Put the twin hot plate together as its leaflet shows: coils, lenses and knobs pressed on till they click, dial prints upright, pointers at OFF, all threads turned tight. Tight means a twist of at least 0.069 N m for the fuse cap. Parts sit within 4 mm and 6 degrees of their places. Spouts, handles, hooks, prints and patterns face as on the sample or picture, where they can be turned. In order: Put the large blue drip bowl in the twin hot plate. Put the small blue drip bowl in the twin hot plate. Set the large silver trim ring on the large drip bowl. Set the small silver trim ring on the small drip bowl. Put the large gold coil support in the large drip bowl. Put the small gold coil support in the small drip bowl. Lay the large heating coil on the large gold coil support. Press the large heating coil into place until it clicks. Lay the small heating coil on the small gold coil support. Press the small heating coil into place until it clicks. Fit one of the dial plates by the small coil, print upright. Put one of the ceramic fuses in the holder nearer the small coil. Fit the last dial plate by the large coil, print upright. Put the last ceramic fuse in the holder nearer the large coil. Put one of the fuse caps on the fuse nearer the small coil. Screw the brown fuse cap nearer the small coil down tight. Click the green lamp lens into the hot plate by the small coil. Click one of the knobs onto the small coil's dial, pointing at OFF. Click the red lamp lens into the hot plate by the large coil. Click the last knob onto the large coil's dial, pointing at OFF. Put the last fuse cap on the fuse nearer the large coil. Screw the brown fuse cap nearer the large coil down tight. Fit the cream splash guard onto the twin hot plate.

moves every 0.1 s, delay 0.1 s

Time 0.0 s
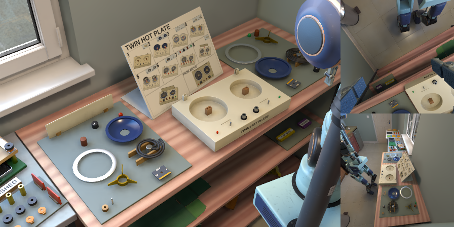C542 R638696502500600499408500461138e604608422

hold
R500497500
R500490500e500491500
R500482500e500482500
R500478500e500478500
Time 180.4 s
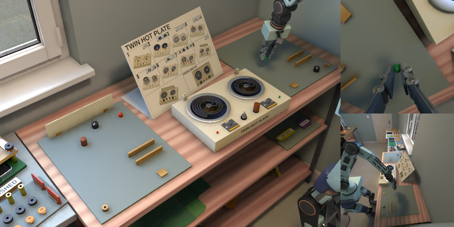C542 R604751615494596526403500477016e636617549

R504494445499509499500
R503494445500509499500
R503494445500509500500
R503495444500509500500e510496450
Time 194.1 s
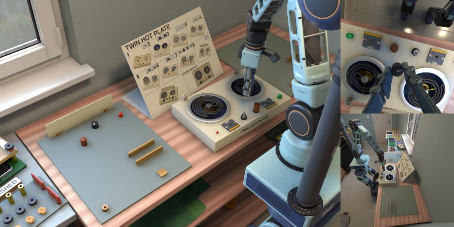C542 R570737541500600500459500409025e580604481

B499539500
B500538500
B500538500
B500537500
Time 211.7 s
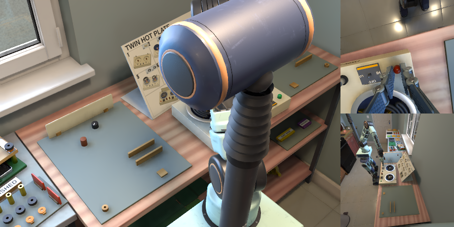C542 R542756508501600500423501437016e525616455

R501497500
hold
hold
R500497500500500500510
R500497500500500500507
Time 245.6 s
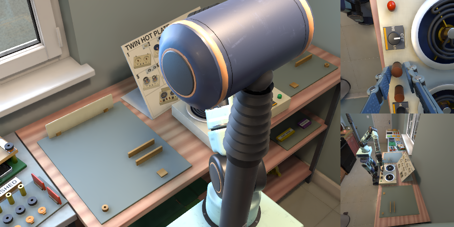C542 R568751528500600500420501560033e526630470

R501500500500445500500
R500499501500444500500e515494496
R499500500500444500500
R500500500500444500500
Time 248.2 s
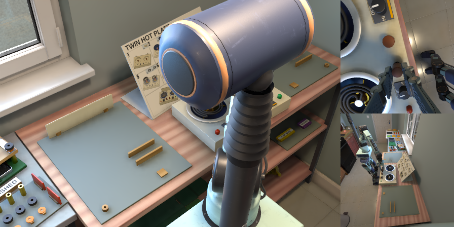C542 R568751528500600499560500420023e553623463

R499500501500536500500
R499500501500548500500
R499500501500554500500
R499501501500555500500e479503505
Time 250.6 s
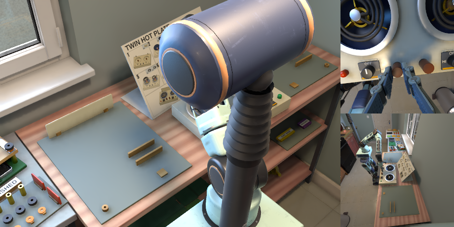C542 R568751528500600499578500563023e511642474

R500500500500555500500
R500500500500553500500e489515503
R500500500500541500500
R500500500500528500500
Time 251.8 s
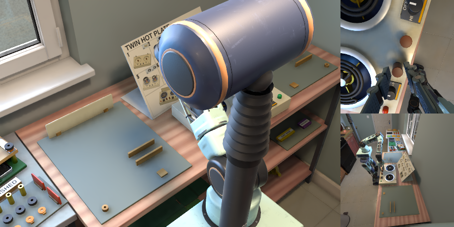C542 R568751528500600499592499461033e505650476

R500500500500490500500
R500500500500480500500
R500500500500466500500e505492499
R500500500500454500500
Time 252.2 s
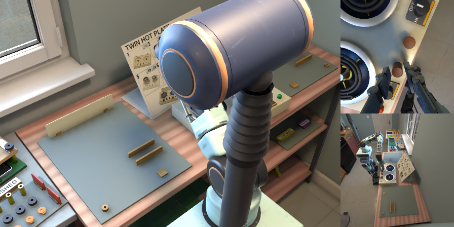C542 R568752528500600499597499475033e506649476

R500500500500448500500
R500500500500447500500e510487496
R500500500501446500500
R500500500500446500500
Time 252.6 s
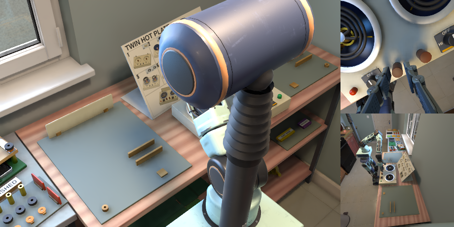C542 R568752528501600499588500547033e510643475

R500499500500446500500e513487497
R500500500500446500500
R500500500500445500500
R501499500500445500500
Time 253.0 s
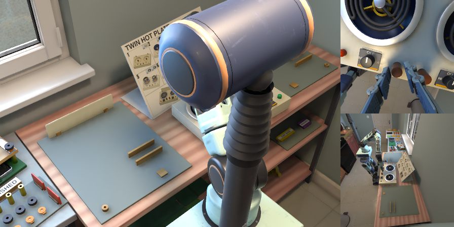C542 R568752528501600500528500596033e515637473

R500500500500446500500
R500500500500446500500e515491497
R500500500500447500500
R500500500500450500500
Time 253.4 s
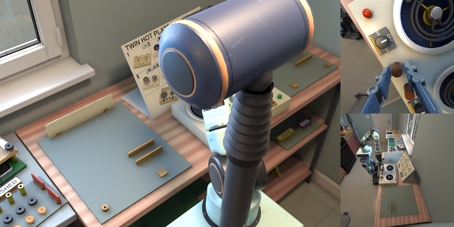C542 R568752528500600500449500586033e523632471

R500500500500460500500
R500499500500473500500
R500500500500486500500
R500500500
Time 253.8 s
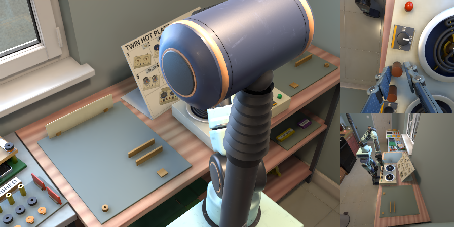C542 R568752528500600500409500542033e528629470

hold
hold
R500500500500500500486
hold
hold
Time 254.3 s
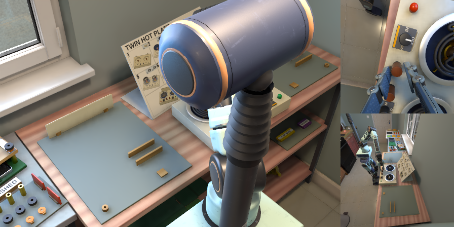C542 R568752528500600500408500539032e529629470

hold
hold
R500500500500500500495
R500500500500505500500
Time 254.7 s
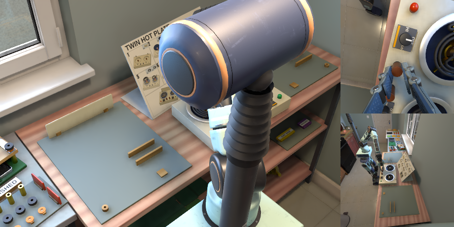C542 R568752528500600500408500539023e529629470

R500500500500513500500
R500500500500525500500
R499500500500538500500
R499500500500547500500e482511505
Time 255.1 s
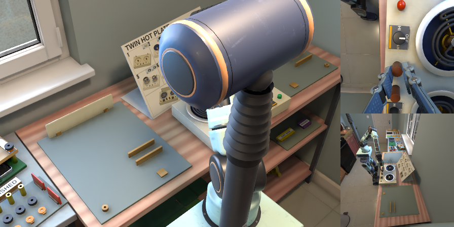C542 R568752528500600500422500563023e527630470

R499500500500550500500
R499500500500552500500
R499500500500552501500
R499500500500551500500
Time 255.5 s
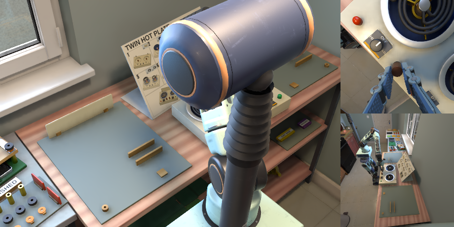C542 R568752528500600500486500599023e520634472

R499500501500553500500
R499501501500555500500e484515505
R500501500500554500500
R500501501500554500500
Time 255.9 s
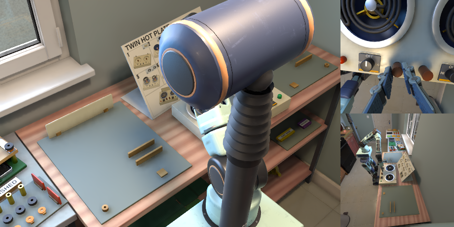C542 R568751528501600499558500581024e514639474

R500501500500553500500e487515504
R501501499501545500500
R500501500500533500500
R500501499499521500500
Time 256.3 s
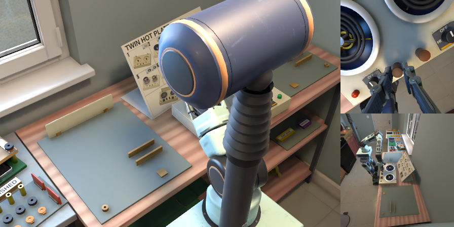C542 R568751528500600500596500527024e508644475

R500501499500510500500
hold
hold
R500501499499501500513
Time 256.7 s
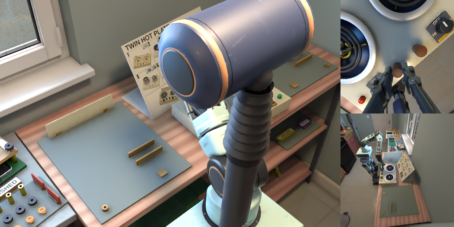C542 R568751528500600500599500514023e508646475

hold
hold
hold
hold
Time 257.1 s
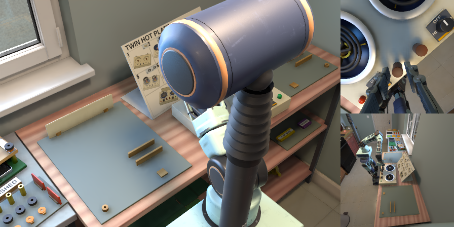C542 R568752528500600499599500513036e508646475

hold
R500494500
R500485500
R490481501500496500500
R473483502500490499500e482490485
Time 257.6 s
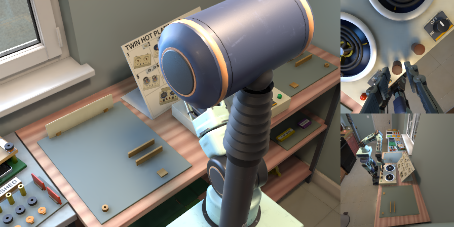C542 R568748528500600499599500514036e508644475

R460488502501484499500e475491481
R453494502501482499500
R453497502500481499500
R452498502500481499500
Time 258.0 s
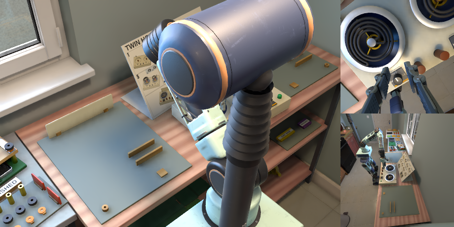C542 R550743529502600501593498536036e499640467

R452498502500481499500
R452498502501481499500
R452498503501481499500
R452498503501481499500
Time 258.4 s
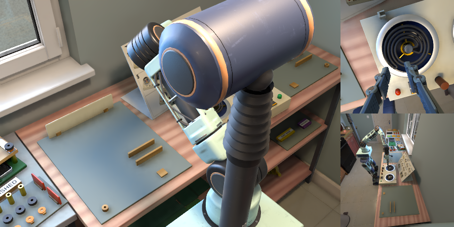C542 R530742530504600502579496562036e490638459

R453497503501481499500
R452497502501481500500e486501485
R452498502501481500500
R452498502501481500500
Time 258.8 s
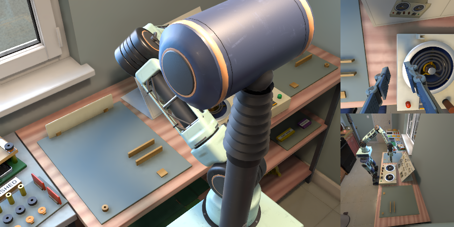C542 R509741531504600505558494581036e483637452

R451498502501481500500
R452498502501482500500
R452498503501482500500
R453498503501481500500
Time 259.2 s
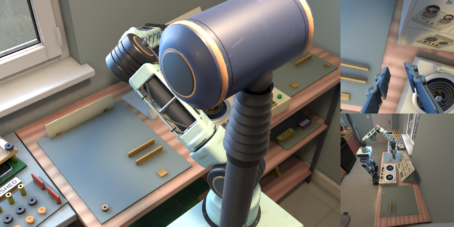C542 R488740532503600507533492594036e478638447

R452498502501481500500
R453498502501481500500
R453498503502481501500
R451498503502481501500
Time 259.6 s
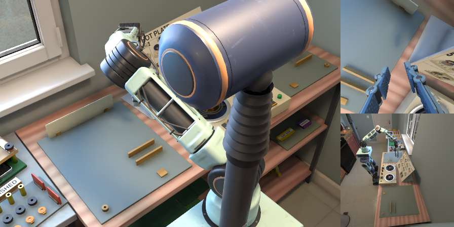C542 R467740534501600509504491600036e475641445

R452498502501481501500e492513501
R452498502501481501500
R453498503502482501500
R453497503502482501500
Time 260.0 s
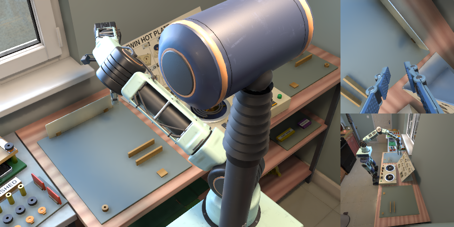C542 R446739535498599510476490597036e472646446

R451498502501481501500
R451498503501480501500
R453500503501481501500
R456502503501483502500
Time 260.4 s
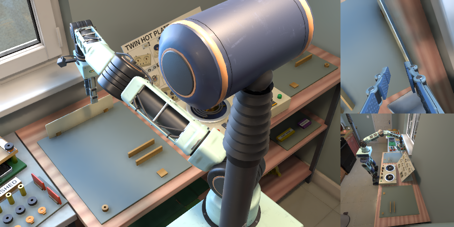C542 R425738536495599511450488586036e471655451

R467508502501487502500
R483516501
R495516501
hold
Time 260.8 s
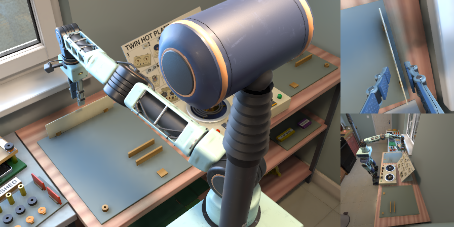C542 R414743536492599510438487577036e472667458

hold
hold
hold
R500509499
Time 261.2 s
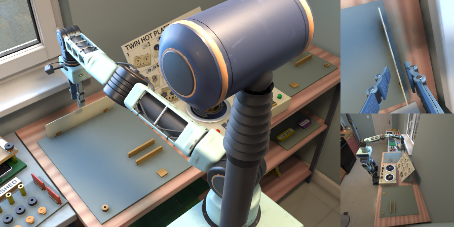C542 R414744536491599510438487577036e472668458

R501517498
R501523498
R501524499
R501521500
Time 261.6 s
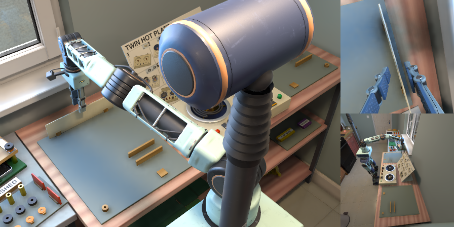C542 R414751536491599510438487577036e471669457

R500515500
R500507500
hold
hold
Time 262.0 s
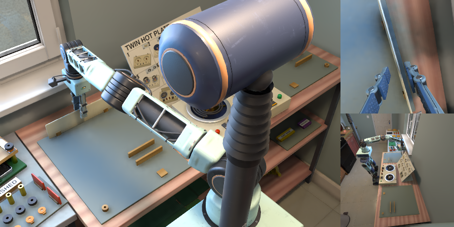C542 R414756535491599510438486577036e470672457

R500499500500499500464
hold
hold
hold
hold
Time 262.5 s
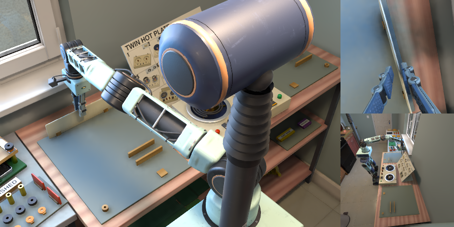C542 R414756535491599510437486577015e470671457

hold
hold
hold
R500499500
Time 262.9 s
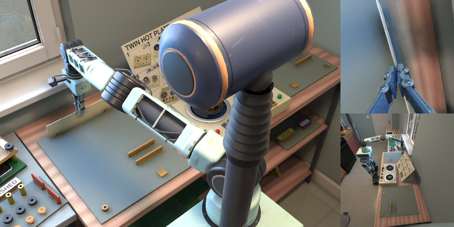C542 R414756535491599510437487577003e470671457

R500493500
R501485499
R511479493500500500500
R524479484e493457471
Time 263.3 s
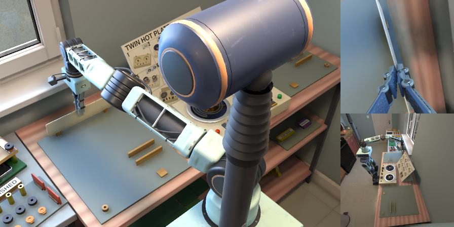C542 R414754535491599510437487577003e470669457

R536482475499501499500e494452464
R544487470499501498500
R547493468
R548494469498500498500
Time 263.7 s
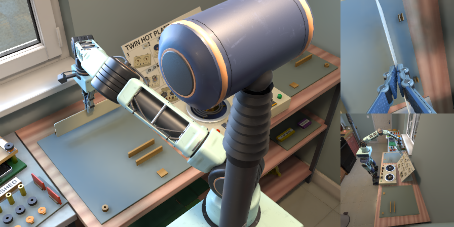C542 R428746526491599510438487577003e468649443

R549493472
R549492477498501498500
R551492483498501498500
R553491491498500498500
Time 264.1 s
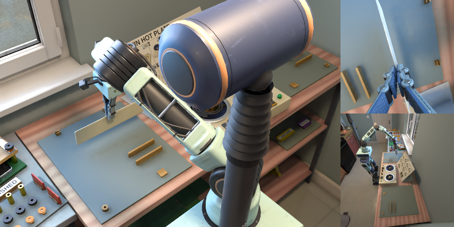C542 R449743514492599509438488578003e475632433

R554491503498500498500e517485504
R553491513498501498500
R549492522
R547492529499501498500
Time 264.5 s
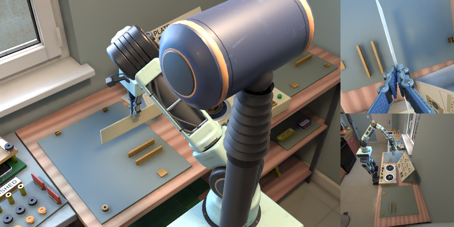C542 R471739514494600506438492578003e483625434

R543492534
R540493537
R539493538500500499500
R539493538499500499500e513515531
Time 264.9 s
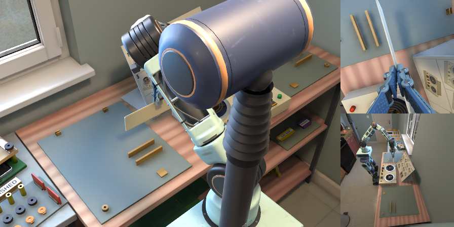C542 R490736528496600505439494579003e490626446

R539493538
R540493539500501499500
R540493538500501499500
R538493537
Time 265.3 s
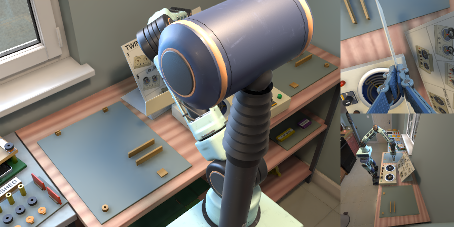C542 R508734544497600503439496579003e497633461

R539492538500500499500
R539492538
R539493539500501499500
R538494537
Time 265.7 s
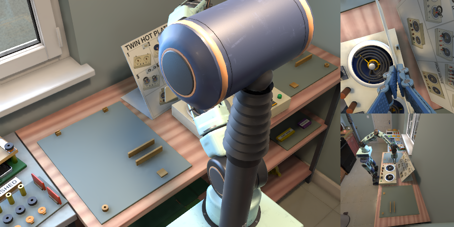C542 R525731560498600501439498579003e510643475

R534498533
R528502528501500500500
R516509518
R506513508
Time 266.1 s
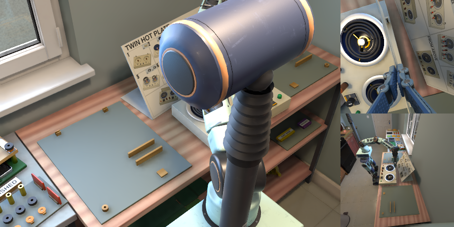C542 R539730574499600500440499580003e529660487

R499509502
hold
hold
hold
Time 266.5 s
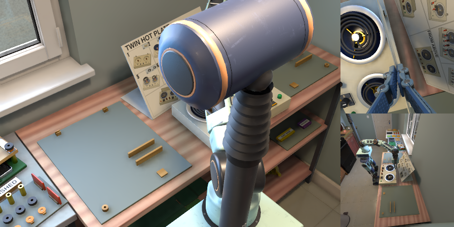C542 R541735576499600501440499580003e531663488

R501504500501500501500
R501508500502500501500
R500510499
R500508500
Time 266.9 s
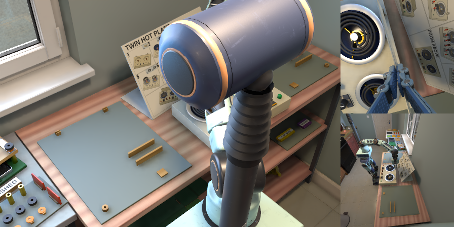C542 R541737576498600502440497580003e530662488

R500509500
R500510500
R500510500
R500508500
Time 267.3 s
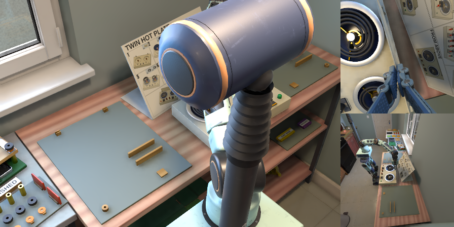C542 R541740576498600503440497580003e529663488

R500504500
hold
hold
R500500500501500500540
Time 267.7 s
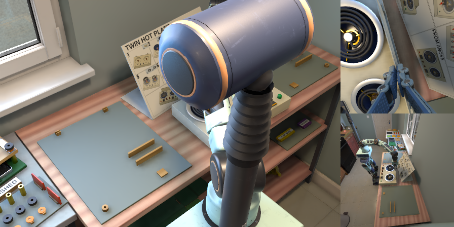C542 R541743576498600502440497580003e529664488

R500500500501500500540
R500500500500500500540
R500500500500500500538
hold
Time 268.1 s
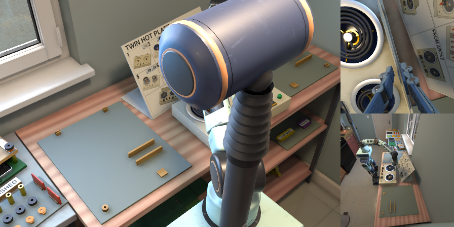C542 R541743576497600503440496580025e528663488

hold
hold
hold
R500495500
R500488500
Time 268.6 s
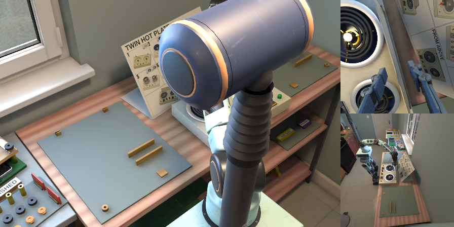C542 R541743576497600503440496580050e528663488

R504479496e497491498
R511472488499500500500
R517469479499500499500
R523469472499500499500
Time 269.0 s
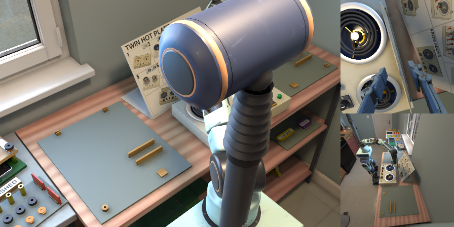C542 R543735574497600503440496580050e527658486

R524471469498500499500
R526472468
R526473469498500499500
R526473469498500499500
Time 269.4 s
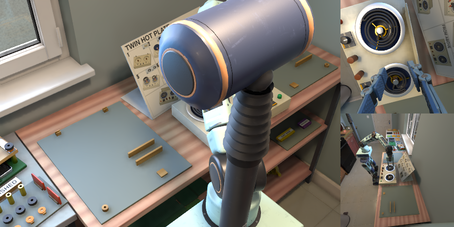C542 R553722561499600502440498580050e524642478

R521477475498500499500
R515483481
R508491489
R503497496
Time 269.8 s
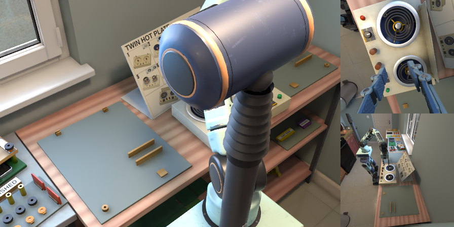C542 R562712550500600500440499580050e525632471

R501500500499500499500
hold
hold
hold
